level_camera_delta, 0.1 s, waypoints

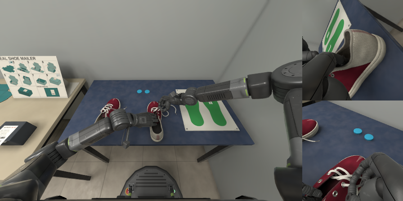R 57 528 381, -46 85 -27, -37 9 93, 0, tips 18 39 107, 19 51 109, 7 44 68, -10 41 60, -22 41 55. L -31 549 291, -3 91 42, -100 1 -9, 96, tips 15 12 123, 21 -105 124, 4 -106 125, -12 -107 121, -29 -105 102. Base. Head 0 46. Camera 603, 0 75 66, 100 0 0

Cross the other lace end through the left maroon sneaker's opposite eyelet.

R494501499516485487500t500503498i501497498m500500500l500500500 L500500501t500500500i500500500m500500500r500500500l500500500 B500500500 E499498
